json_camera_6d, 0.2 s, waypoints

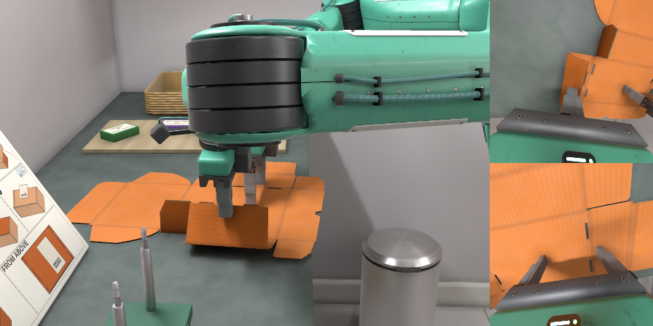R 22 53 1249, 3 93 36, 19 -36 91, 100. L -31 75 1002, 5 88 48, 18 -48 86, 0. Base. Camera 518, -3 -93 -36
{"right": {"position": [0.022, 0.053, 1.249], "rotation": [-0.981, -0.044, 0.189, 0.192, -0.360, 0.913], "gripper": 0.100}, "left": {"position": [-0.031, 0.075, 1.002], "rotation": [-0.983, -0.038, 0.181, 0.177, -0.482, 0.858], "gripper": 0.000}, "base": [0.000, 0.000, 0.000]}

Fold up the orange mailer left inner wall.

{"right": {"position": [0.023, 0.061, 1.252], "rotation": [-0.981, -0.041, 0.190, 0.192, -0.351, 0.916], "gripper": 0.100}, "left": {"position": [-0.026, 0.048, 1.028], "rotation": [-0.983, -0.037, 0.181, 0.171, -0.551, 0.816], "gripper": 0.000}, "base": [0.000, 0.000, 0.000]}
